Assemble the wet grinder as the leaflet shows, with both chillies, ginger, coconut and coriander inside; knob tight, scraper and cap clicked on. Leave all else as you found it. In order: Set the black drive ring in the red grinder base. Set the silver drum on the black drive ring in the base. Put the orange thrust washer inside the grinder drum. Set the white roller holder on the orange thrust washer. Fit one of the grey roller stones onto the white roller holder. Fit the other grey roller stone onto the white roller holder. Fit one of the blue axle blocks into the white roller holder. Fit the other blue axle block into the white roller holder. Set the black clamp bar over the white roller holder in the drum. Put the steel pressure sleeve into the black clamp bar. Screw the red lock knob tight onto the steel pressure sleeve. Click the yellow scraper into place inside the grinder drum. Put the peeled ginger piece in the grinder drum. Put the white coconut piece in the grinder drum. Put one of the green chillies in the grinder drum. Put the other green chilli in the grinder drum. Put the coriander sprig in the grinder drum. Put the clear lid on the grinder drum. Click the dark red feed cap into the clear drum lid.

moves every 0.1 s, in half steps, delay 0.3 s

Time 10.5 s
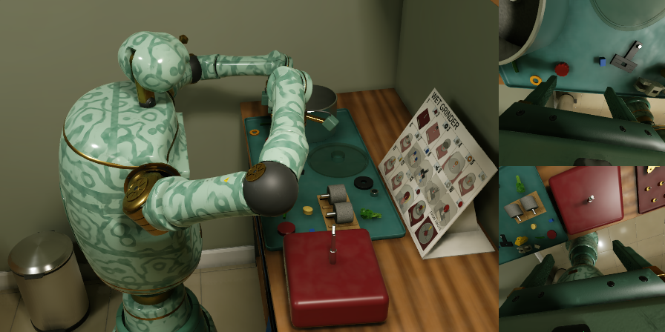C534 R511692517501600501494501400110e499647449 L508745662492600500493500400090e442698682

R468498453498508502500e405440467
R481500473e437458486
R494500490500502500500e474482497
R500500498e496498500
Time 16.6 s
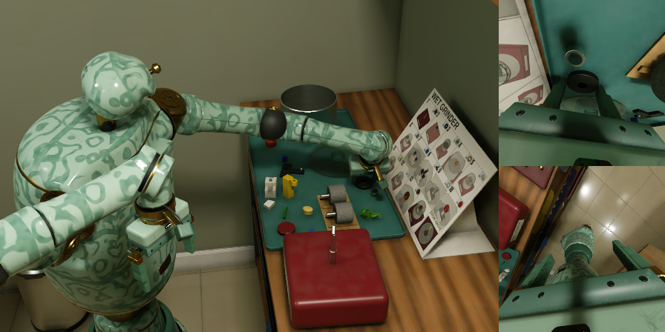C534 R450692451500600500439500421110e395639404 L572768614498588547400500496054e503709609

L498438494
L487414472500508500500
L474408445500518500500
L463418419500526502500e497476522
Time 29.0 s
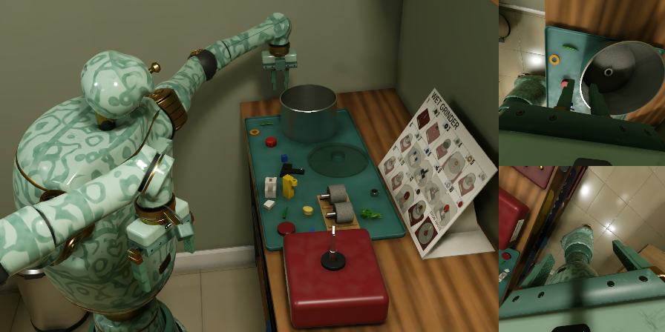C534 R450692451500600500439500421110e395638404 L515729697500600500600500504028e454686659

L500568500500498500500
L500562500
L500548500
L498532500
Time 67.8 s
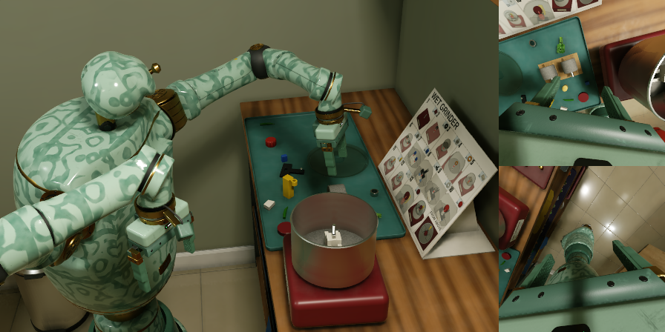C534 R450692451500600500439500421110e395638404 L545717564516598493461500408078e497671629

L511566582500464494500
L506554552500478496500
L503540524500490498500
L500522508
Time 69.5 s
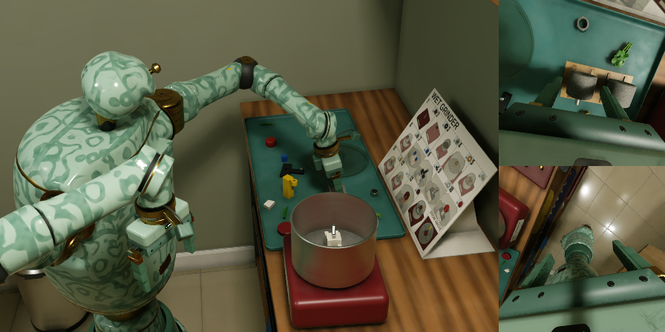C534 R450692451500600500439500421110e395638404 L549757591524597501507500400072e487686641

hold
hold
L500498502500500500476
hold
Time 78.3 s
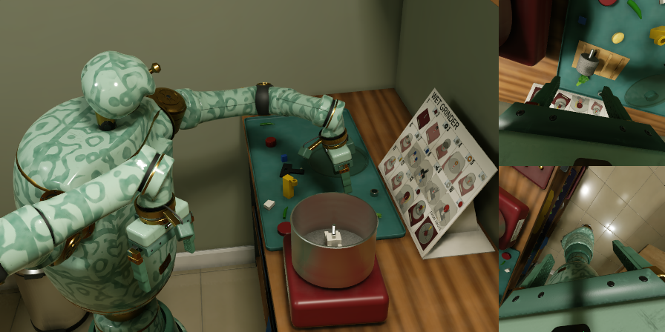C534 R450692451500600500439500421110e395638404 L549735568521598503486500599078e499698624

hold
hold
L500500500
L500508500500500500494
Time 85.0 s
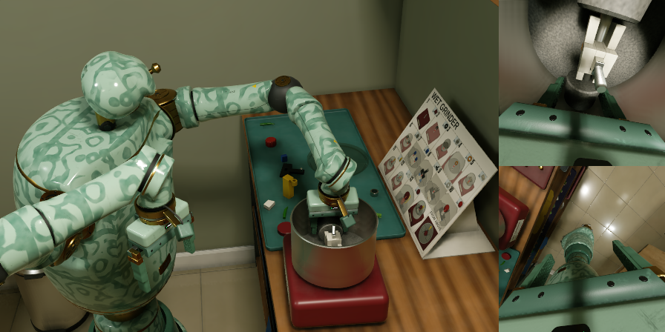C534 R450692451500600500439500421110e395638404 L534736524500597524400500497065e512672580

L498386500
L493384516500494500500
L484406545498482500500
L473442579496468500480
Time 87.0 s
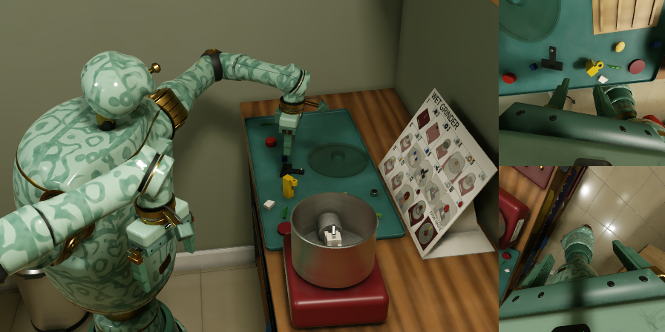C534 R450692451500600500439500421110e395638404 L516734614494600501478499403045e464684656

L492550620504454494500e444540500
L493548596504464496500e464538495
L494546558502478498500e478528495
L497534528502490498500e488516496
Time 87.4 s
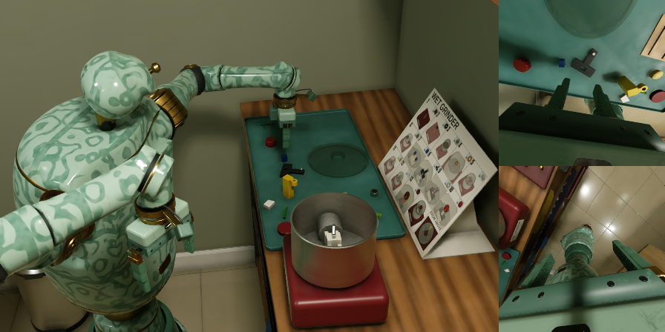C534 R450692451500600500439500421110e395638404 L514744640498600499513499401045e447697659

L498516510e494508498
hold
hold
hold
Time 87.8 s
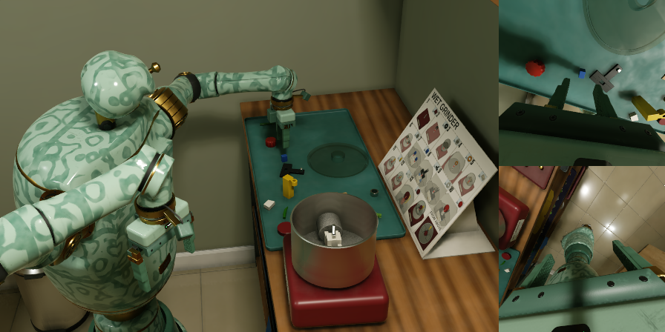C534 R450692451500600500439500421110e395638404 L514752651500600499526499404045e441703658

L500522500500502500478
L502546500500504500476
L504554500e502520494
L502548500e502520494
L500538500e500516494
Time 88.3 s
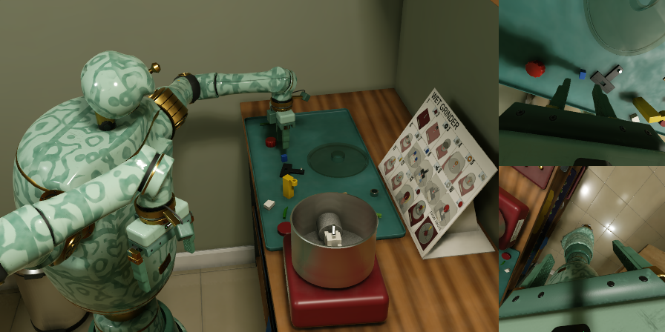C534 R450692451500600500439500421110e395638404 L514754651500600500526500403027e441704658

L498526500e500510496
L500512498
hold
L500500500
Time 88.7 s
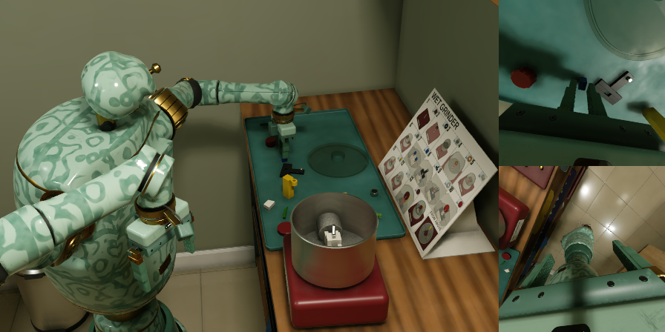C534 R450692451500600500439500421110e395638404 L514764651500600500525500403021e442707657

L498500502500500500486
hold
L500498500
hold
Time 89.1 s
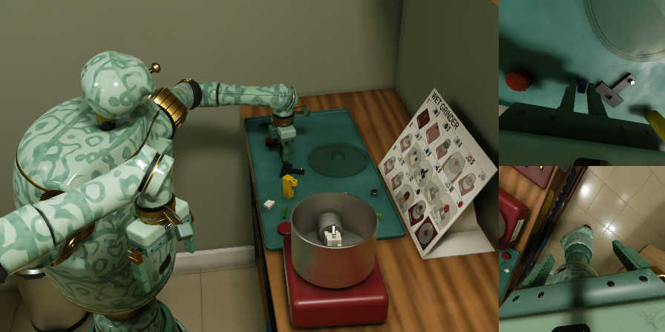C534 R450692451500600500439500421110e395638404 L514766651500600500525500403021e442708656

hold
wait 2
L500470496500502500500
L501438484500506500500e504482506
L506424450500518500500
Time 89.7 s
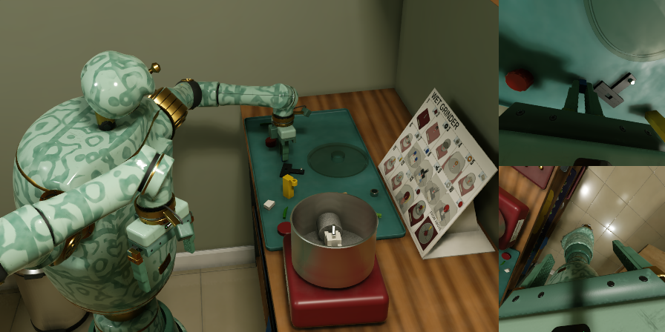C534 R450692451500600500439500421110e395638404 L514766651500600500525500403012e442708656

L511426418500528500500
L514432395500536502500
L516440385500540502500
L516442381498542500500
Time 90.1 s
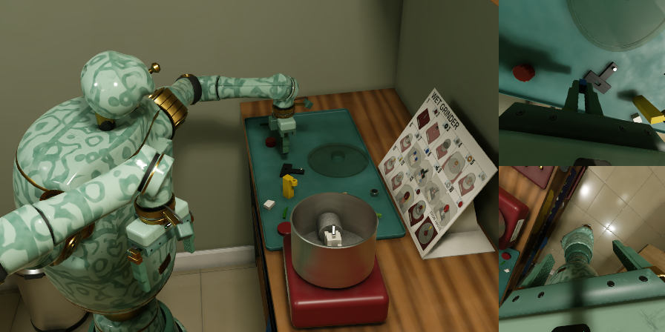C534 R450692451500600500439500421110e395638404 L515754644501600500516500401012e443704657

L516442381498542500500
L516442381498542500500
L516444379498542502500
L518444379498542502500
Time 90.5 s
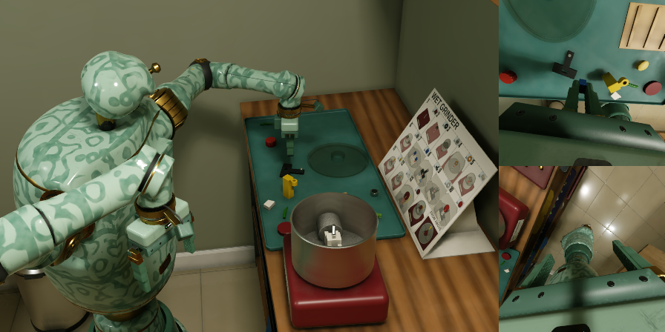C534 R450692451500600500439500421110e395638404 L519742620501600501488501401012e454692658

L518442381498540500500
L516442381498540500500
L516442381498542500500
L518444379498542500500
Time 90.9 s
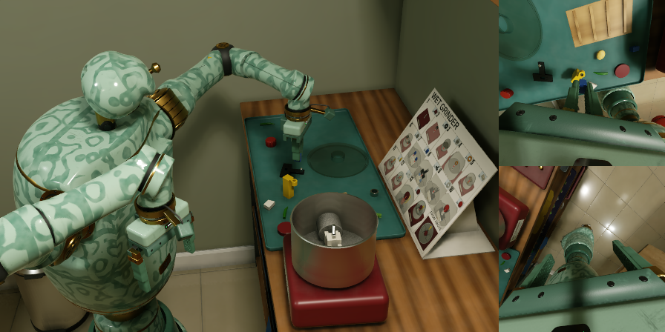C534 R450692451500600500439500421110e395638405 L522730595500600501459500409012e472678652

L518444379498542498500
L518442379498542498500
L516442379500542500500
L516444379500542500500
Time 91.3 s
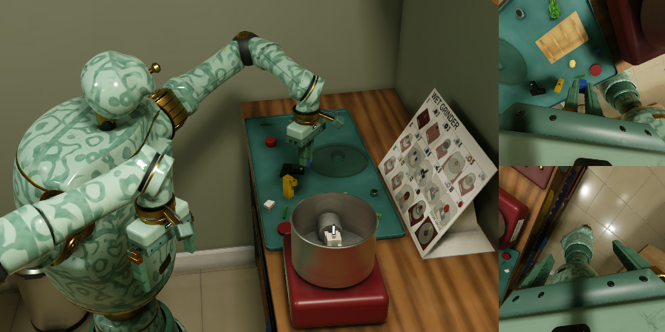C534 R450692451500600500439500421110e395638405 L525718570500600500434500425012e489665637

L518450379498542498500
L520468375498544498500
L520488371498546498500
L519498367498546498500
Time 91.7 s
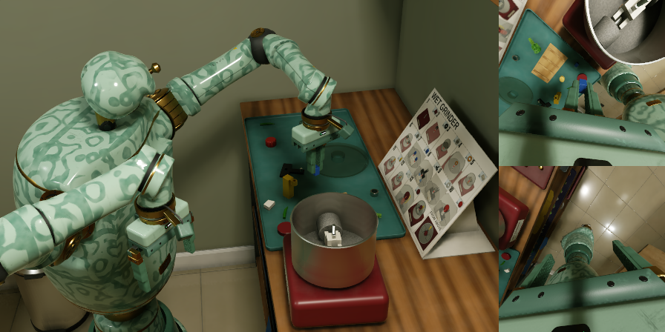C534 R450692451500600500439500421110e395638405 L529707545500600501414500448012e501654615

L519500369498544498500
L516508383498540498500
L513522404498534498500
L508550444498520498500
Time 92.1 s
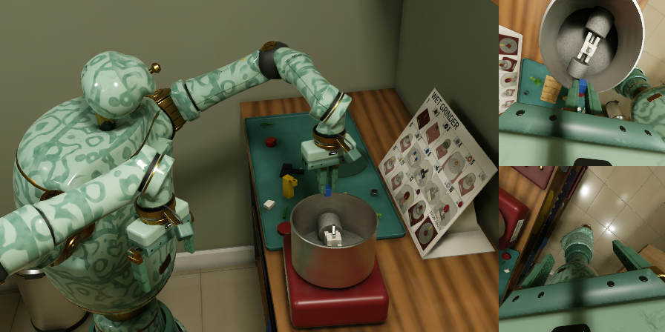C534 R450692451500600500439500421110e395638405 L532704518499600501402500479012e507653590

L503572480
L502570500e510534506
L500552502e506524506
L498528500e502512506
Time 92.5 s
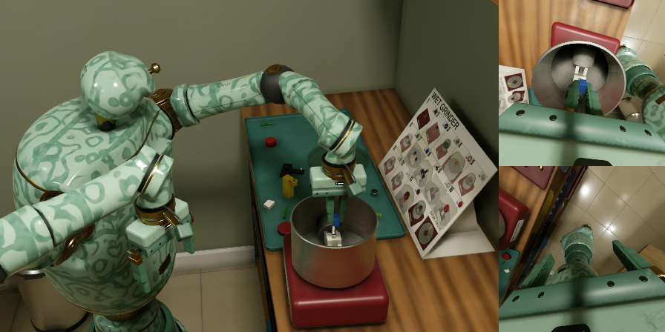C534 R450692451500600500439500421110e395638404 L534712501500600501400500498012e509659569

hold
hold
L500498502
hold
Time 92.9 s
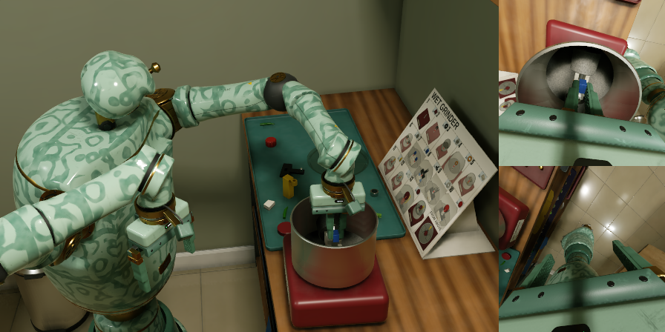C534 R450692451500600500439500421110e395638404 L534721501500600500400500498012e510665570

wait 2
L500504500502500500500
L500508502504500500500
L498510502504500500500
L498510502
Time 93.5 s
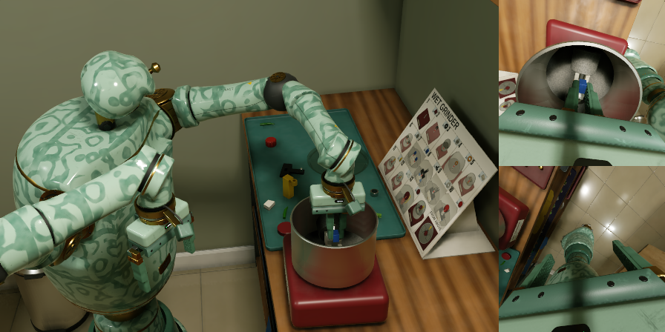C534 R450692451500600500439500421110e395638404 L535721501500600500400500498012e510665570

L500510500
L500510500
L498510500
L498510500
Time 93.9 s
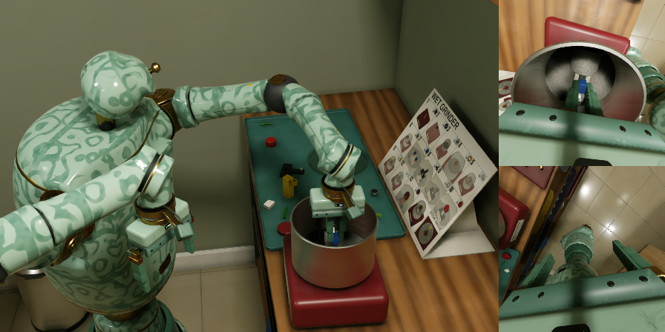C534 R450692451500600500439500421110e395638404 L534724502500600502400500498012e510666569

L500508502
L500508502
L500510500
L498512500
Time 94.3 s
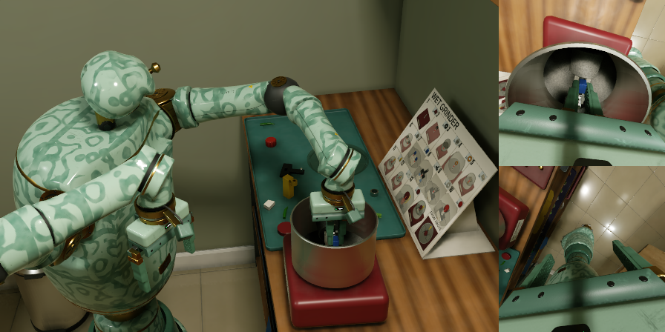C534 R450692451500600500439500421110e395638404 L534726501500600502400500498012e510667569

L500500500
L500498502
hold
hold
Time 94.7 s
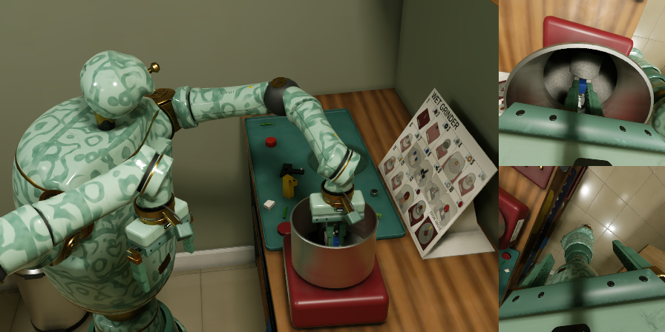C534 R450692451500600500439500421110e395638404 L535727501501600502400501498012e511668569

hold
hold
L498502500
L498504500
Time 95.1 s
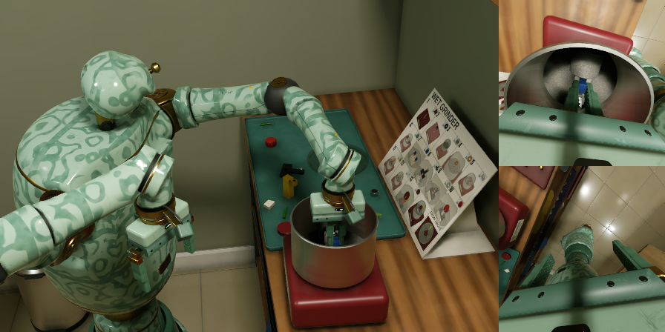C534 R450692451500600500439500421110e395638404 L535727502500600502400500498012e511668569

L500504500
L502504502
L504504502
L502504502
L498504500
L494504500
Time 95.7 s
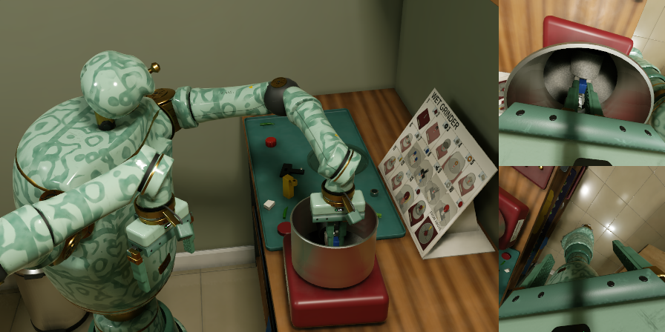C534 R450692451500600500439500421110e395638404 L535727501500600502400500498012e511668569

L492504500
hold
L498504500
L500504502
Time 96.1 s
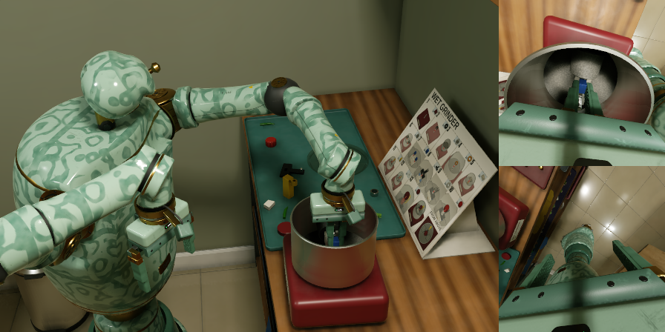C534 R450692451500600500439500421110e395638404 L535727501500600502400500498012e511668569

hold
hold
L500504500
L500506500
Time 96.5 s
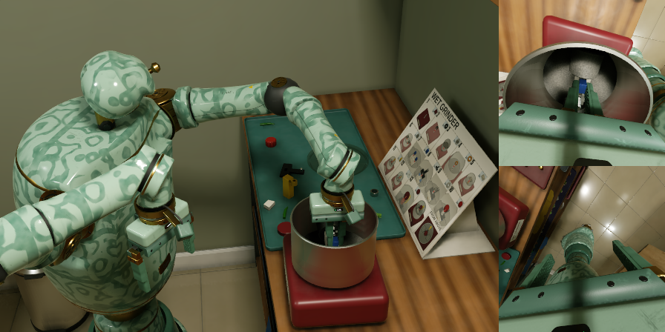C534 R450692451500600500439500421110e395638404 L534727502500600502400500498012e511668569

hold
L500508502
hold
L500506502
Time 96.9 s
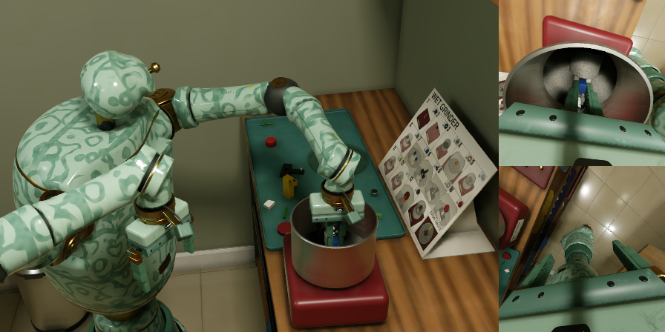C534 R450692451500600500439500421110e395638404 L534727501500600502400500498012e511668569

L500506500
L498506500
L498506502
L498506504
L498508506
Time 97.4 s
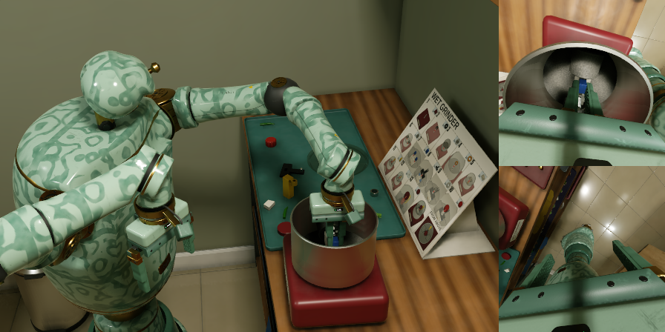C534 R450692451500600500439500421110e395638404 L534727501500600502400500498012e511668569

L500506504
hold
L502508504
hold
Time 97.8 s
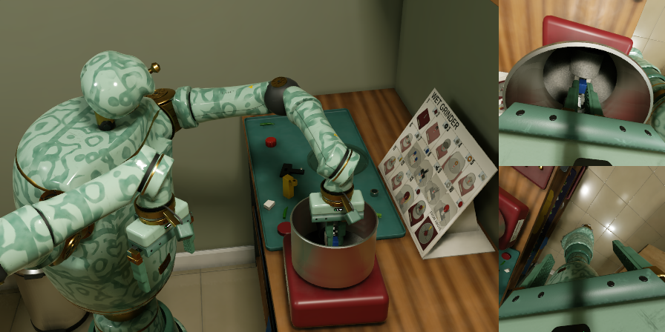C534 R450692451500600500439500421110e395638404 L534727502500600502400501498012e511668570

L504506502
hold
L502508502
L502508500
L502508498
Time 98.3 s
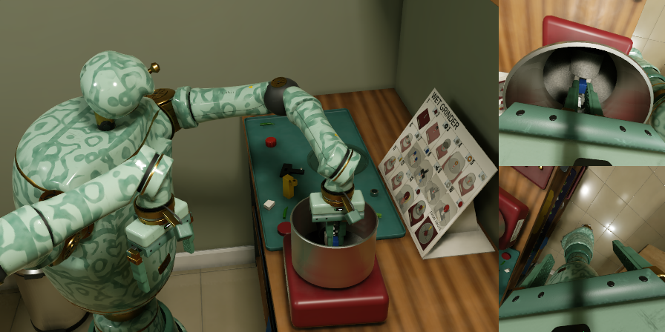C534 R450692451500600500439500421110e395638404 L535727502500600502400500498012e511668569

L500506498
L498506500
hold
L496508500
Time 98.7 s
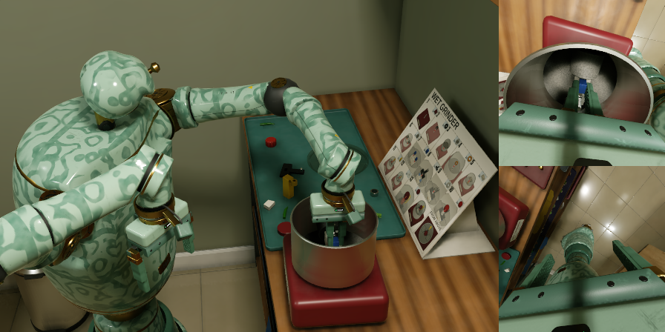C534 R450692451500600500439500421110e395638404 L535727501500600502400500498012e511668569

L494506500
L494506500
L494506502
L492506504
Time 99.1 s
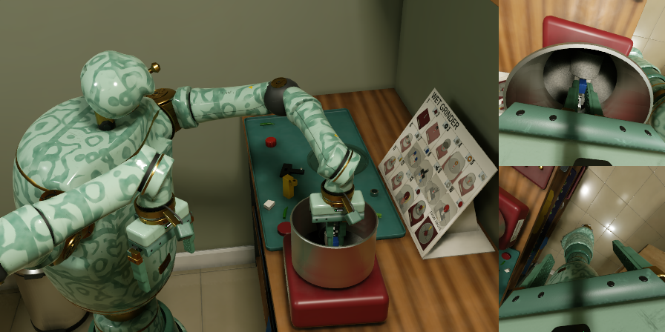C534 R450692451500600500439500421110e395638404 L534727501500600502400501498012e511668569

hold
L494508506
L498506506
hold
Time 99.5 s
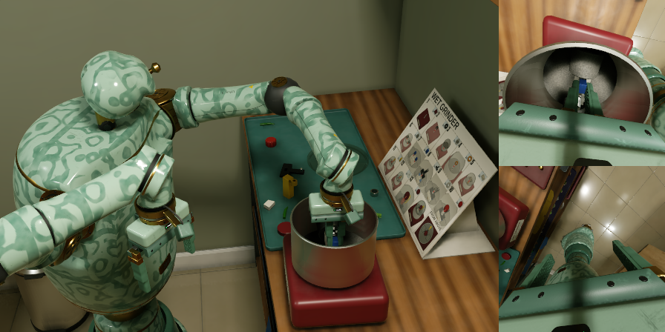C534 R450692451500600500439500421110e395638404 L534727502501600502400501498012e511667570

L500508506
L502508508
L504506508
L506508508
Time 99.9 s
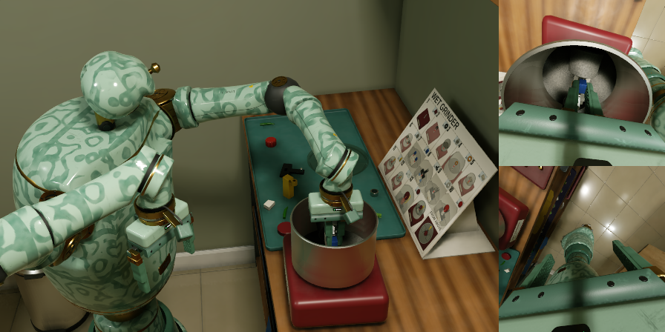C534 R450692451500600500439500421110e395638404 L534727502501600502400501498012e511668570

L508508508
L510508508
L510508506
L512508506
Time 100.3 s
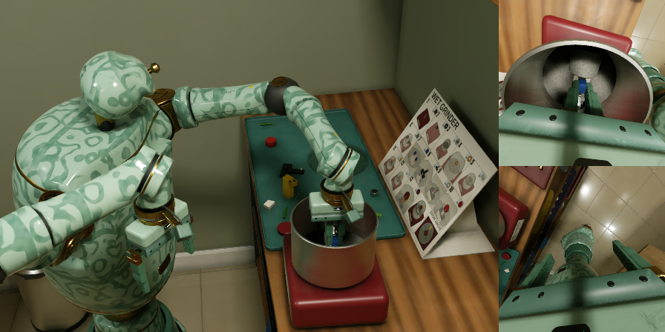C534 R450692451500600500439500421110e395638404 L534727502500600501400500498012e511668570

L510508504
L506508502502498498500
L502508502
L500506502502498500500
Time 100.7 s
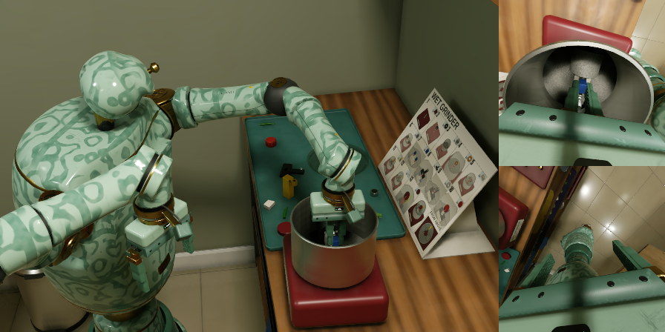C534 R450692451500600500439500421110e395638404 L535727502499600502400499498012e511668570

L498506500
L500508500500498500500
hold
L500506500
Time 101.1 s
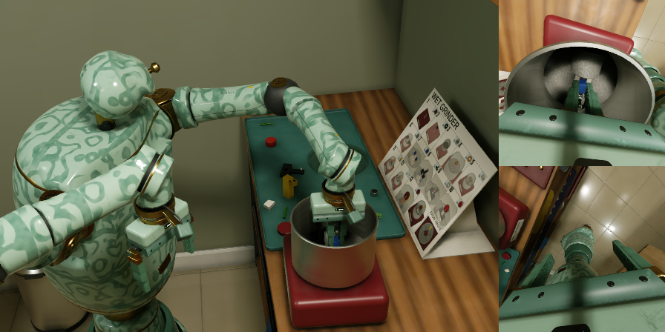C534 R450692451500600500439500421110e395638404 L535727502500600502400500497012e511668569

L498506498
L498506496
hold
L494506494
hold
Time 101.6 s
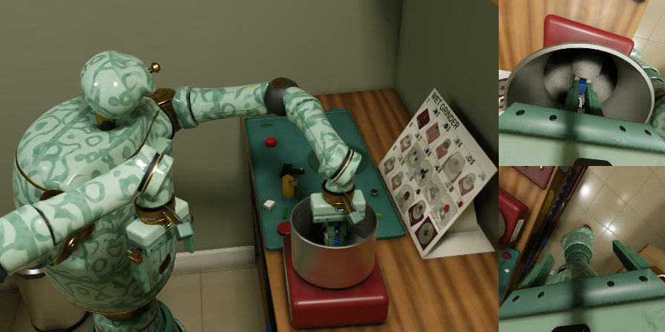C534 R450692451500600500439500421110e395638404 L535727502500600503400500496012e511668569

L494506492
L492506494
L490506494
hold
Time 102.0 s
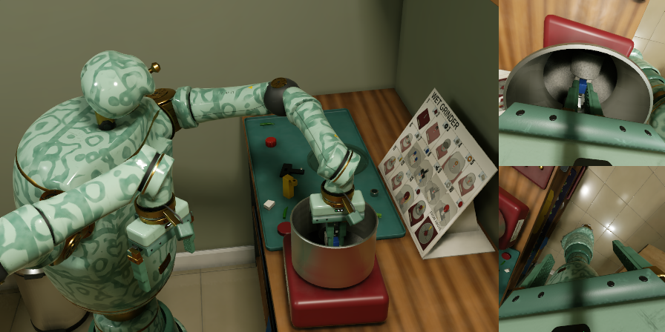C534 R450692452500600500439500421110e395638404 L535727501501600503400501496012e510668568

L500500500
L502502500
L502504500
L500506500
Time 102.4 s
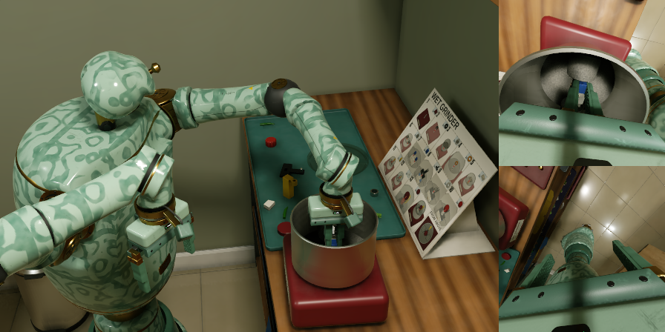C534 R450692451500600500439500421110e395638404 L533727500500600502400500496012e510668568

L500508500
hold
L500510502
L500508502
